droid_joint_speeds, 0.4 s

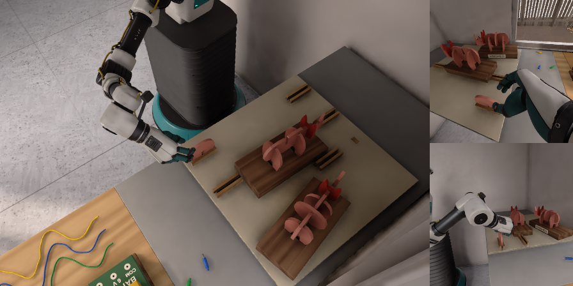R joints 52 61 83 89 -83 20, 576 -463 128, 6 64 -77, 100 -9 0, 32, tips 16 23 125, 24 70 125, 6 70 125, -10 40 66, -21 39 60. Torso joints 166. Base. Camera 1046 -723 1008, -41 32 -85, 66 75 -3

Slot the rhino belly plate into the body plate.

[-0.06, 0.00, 0.03, 0.01, 0.05, 0.01, 0.67, 0.000, 0.000, 0.000, 0.000, 0.000, 0.000, 0.000, 0.000, 0.000, 0.000, 0.000, 0.000, 0.000, 0.000, 0.000, 0.000, 0.000, 0.000, 0.000]
